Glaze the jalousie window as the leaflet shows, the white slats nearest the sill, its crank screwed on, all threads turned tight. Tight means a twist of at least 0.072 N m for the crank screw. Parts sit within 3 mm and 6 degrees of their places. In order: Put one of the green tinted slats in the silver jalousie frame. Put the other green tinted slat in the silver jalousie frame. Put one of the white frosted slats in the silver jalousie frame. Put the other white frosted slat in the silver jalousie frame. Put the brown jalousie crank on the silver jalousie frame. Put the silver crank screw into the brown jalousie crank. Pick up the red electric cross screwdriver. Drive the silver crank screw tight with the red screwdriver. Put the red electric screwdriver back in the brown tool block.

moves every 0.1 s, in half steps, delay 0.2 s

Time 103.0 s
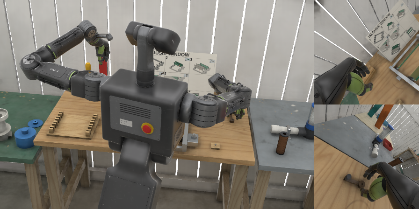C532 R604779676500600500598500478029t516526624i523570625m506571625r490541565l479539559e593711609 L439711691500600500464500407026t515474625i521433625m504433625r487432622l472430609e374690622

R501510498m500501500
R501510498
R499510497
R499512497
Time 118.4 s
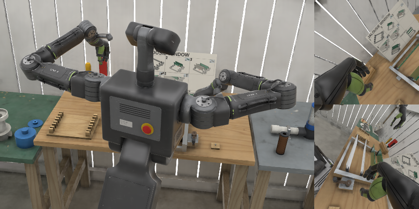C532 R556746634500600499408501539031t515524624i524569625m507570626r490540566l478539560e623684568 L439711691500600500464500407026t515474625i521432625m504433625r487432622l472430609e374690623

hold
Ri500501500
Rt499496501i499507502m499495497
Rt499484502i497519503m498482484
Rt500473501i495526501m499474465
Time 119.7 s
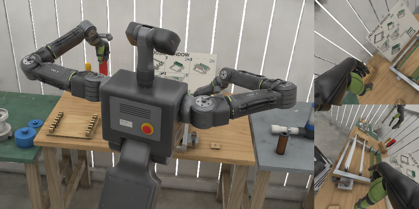C532 R556745634500600498408501540072t515488623i515606624m506543576r490540566l478539560e623683568 L439711691500600500464500407026t515474625i521433625m504433625r487432622l472430609e374690623

R507520504503504499500t500516501i500489502
R513540509503508499500t500517498i500488502
R519562515500514500500t500513494i500490500
R524578519500516500500t500511487e501522507
R525586520502518501500t501510485e500528509
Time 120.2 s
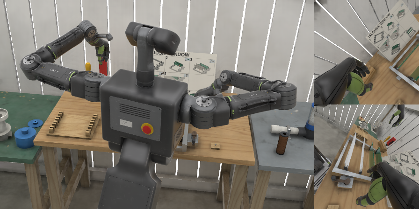C532 R558749635500600499409501542052t515502624i515593627m506544574r490540566l478539560e623685568 L439711691500600500464500407026t515474625i521433625m504433625r487432622l472430609e374690623

R525586520503518499500t501512488i500495489e497530510 Le502504501
R523578517503516499500t501513494i500490484e495528513
R517560511503512499500i501490483
R510542507t501511499i501491490
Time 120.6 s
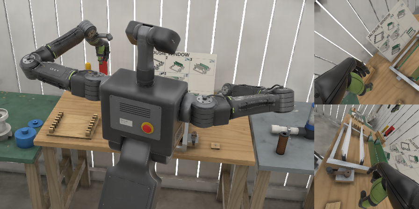C532 R563767640500600499416500554035t516516609i515588624m506544574r490540566l478539560e623691571 L439711691500600500464500407026t515474625i521433625m504433625r487432622l472430609e374690622

R504534502t500503500i501490497
R502522501t500503500i501489500
R501514498t500502500i501489500
Rt501500500i501495500
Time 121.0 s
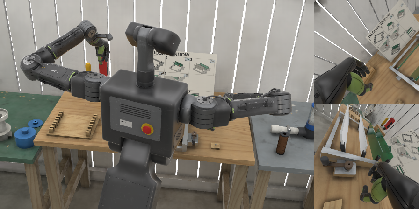C532 R565777642500600500419500558016t517528606i516574608m506544574r490540566l478539560e622696573 L439711691500600500464500407026t515474625i521433625m504433625r487432622l472430609e374690623

R501502498t500498500i500496500
Rt500499500i500498500
Rt500502500
Rt500501499i500497499
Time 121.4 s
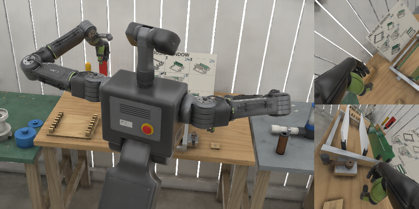C532 R565779642500600501419500558011t518528607i518565608m506544574r490540566l478539560e622697573 L439711691500600500464500407026t515474625i521433625m504433625r487432622l472430609e374690623

Rt500502500i500499500
Rt500502499i500497499m500500499r500500499l501500499
Rt500501500i500501500m500499500r500499500l501500500
Rt500501500m500500501r500499500
Rm500500501r500500501
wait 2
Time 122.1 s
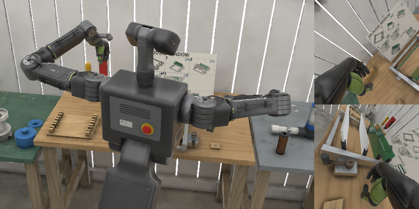C532 R565779642500600501419500558007t517531606i518563608m506543575r490540567l479539560e622697573 L439711691500600500464500407026t515474625i521433625m504433625r487432622l472430609e374690623

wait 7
R510496481
R525490461
R539484444
R544482433
R544486435
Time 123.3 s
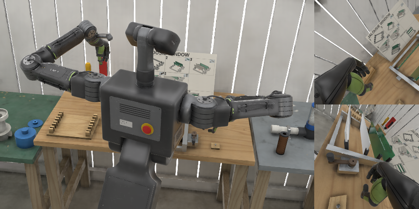C532 R568778638500600500419500558007t517531606i518563608m506543575r490540567l479539560e623696568 L439711691500600500464500407026t515474625i521433625m504433625r487432622l472430609e374690623

R535492446
R522506467
R510518485e500498496
R505520496e499502506
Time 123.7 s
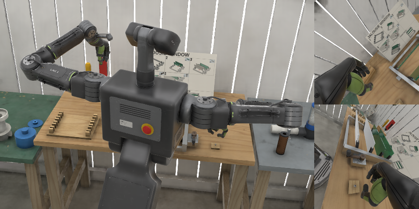C532 R577775625500600501419500558007t517531606i518563608m506543575r490540567l479539560e626696551 L439711690500600500464500407026t515474625i521433625m504433625r487432622l472430609e374690623

R500514500e500504504
Re500500504
R500504500
R500502500
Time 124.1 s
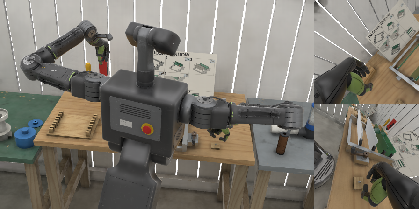C532 R578778623500600501419500558007t517531606i518563608m506543575r490540567l479539560e626696550 L439711691500600500464500407026t515474625i521433625m504433625r487432622l472430609e374690623

hold
hold
R499502497
R496506498
R495510497
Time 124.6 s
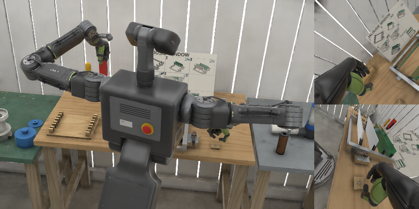C532 R578779623500600501419500558007t517531606i518563608m506543575r490540567l479539560e626696551 L439711691500600500464500407026t515474625i521433625m504433625r487432622l472430609e374690623

R495510497
R495510497
R496512498
R496512498
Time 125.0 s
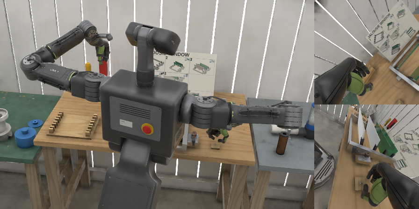C532 R577781623500600500419500558007t517531606i518563608m506543575r490540567l479539560e626696551 L439711691500600500464500407026t515474625i521433625m504433625r487432622l472430609e374690623

R496510498
R496510498
R498512499
R500512500
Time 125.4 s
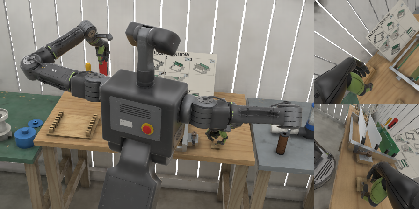C532 R576783623500600500419500558007t517531606i518563608m506543575r490540567l479539560e626697552 L439711691500600500464500407026t515474625i521433625m504433625r487432622l472430609e374690623

R501510498
R501508498
R500508500
R498506499
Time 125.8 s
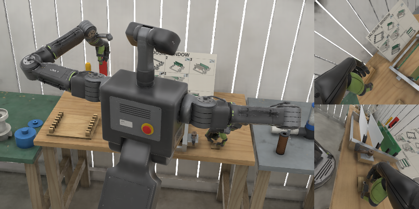C532 R576786623500600501419500558007t517531606i518563608m506543575r490540567l479539560e626698553 L439711691500600500464500407026t515474625i521433625m504433625r487432622l472430609e374690623

R498506499
R501506498
R501500498
hold
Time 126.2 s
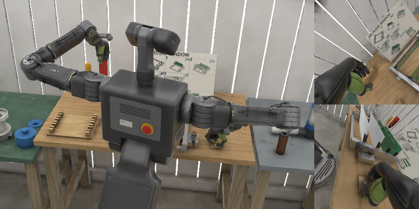C532 R576787623500600501419500558007t517531606i518563607m506543575r490540567l479539560e626699554 L439711691500600500464500407026t515474625i521433625m504433625r487432622l472430609e374690623

hold
hold
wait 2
R502498496
R501494494
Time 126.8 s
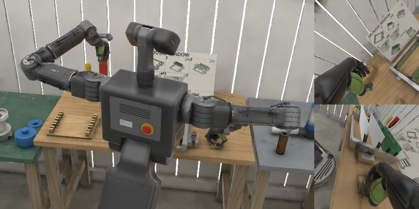C532 R576787623500600501419500558007t517531606i518563608m506543575r490540567l479539560e626699554 L439711691500600500464500407026t515474625i521433625m504433625r487432622l472430609e374690623

R500494496
hold
hold
Rt500505500i500495500
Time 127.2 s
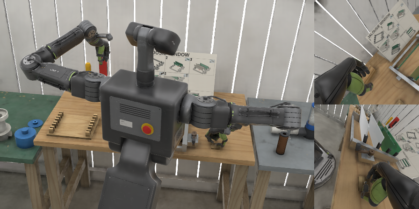C532 R576786622500600501419500558007t517531606i518563608m506543575r490540567l479539560e626699553 L439711691500600500464500407026t515474625i521432625m504433625r487432622l472430609e374690623

hold
Ri500495500
Ri500495500
Ri500495500
Rt500498500i501495500
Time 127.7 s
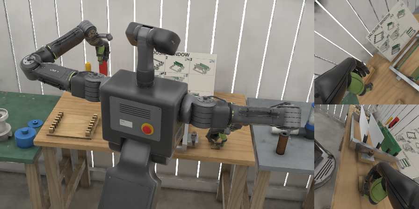C532 R576786622500600501419500558000t517536606i518559608m506543575r490540567l479539560e626698552 L439711691500600500464500407026t515474625i521433625m504433625r487432622l472430609e374690623

Rt500497500i500499500
Rt500500499i500499499m500500498r500500498l500501499
Rr500500497l500500498
Ri500498499m500500497
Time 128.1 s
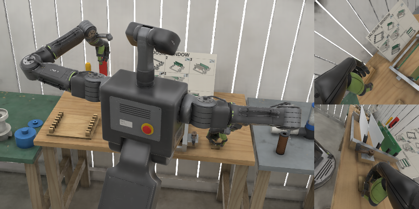C532 R576786622500600501419500558000t517534606i519555608m506543575r490540567l479539560e626698552 L439711691500600500464500407026t515474625i521433625m504433625r487432622l472430609e374690623

Rt500501500r500501498l500500498
Rm500500498
Rr500501499
hold
